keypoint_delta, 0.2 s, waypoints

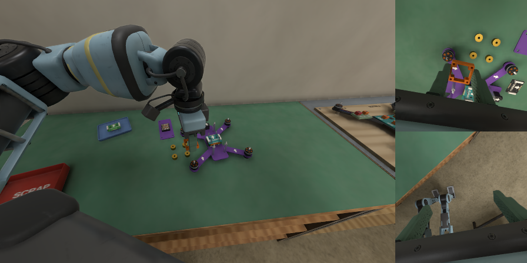R 394 179 21, 0 100 0, 95 0 -33, 110. L -20 284 255, 1 100 0, -27 0 96, 37. Base. Head 19 44. Camera 385, 0 69 72, 100 0 0

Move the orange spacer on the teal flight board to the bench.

R500500500500500500500500500 L465505466500500495498499504 B500500500
